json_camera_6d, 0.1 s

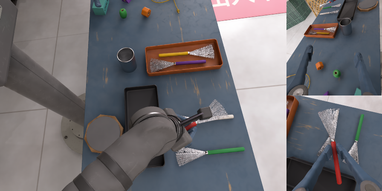R 143 98 579, 51 11 86, 48 79 -38, 13. L -131 -407 737, 54 81 22, -81 43 40, 124. Camera 1484, -11 -36 -93
{"right": {"position": [0.143, 0.098, 0.579], "rotation": [0.720, -0.599, -0.350, 0.475, 0.794, -0.380], "gripper": 0.013}, "left": {"position": [-0.131, -0.407, 0.737], "rotation": [-0.230, 0.392, -0.891, -0.812, 0.428, 0.397], "gripper": 0.124}}

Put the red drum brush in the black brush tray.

{"right": {"position": [0.118, 0.098, 0.580], "rotation": [0.614, -0.737, -0.282, 0.654, 0.675, -0.341], "gripper": 0.000}, "left": {"position": [-0.131, -0.407, 0.737], "rotation": [-0.229, 0.393, -0.891, -0.812, 0.427, 0.397], "gripper": 0.124}}
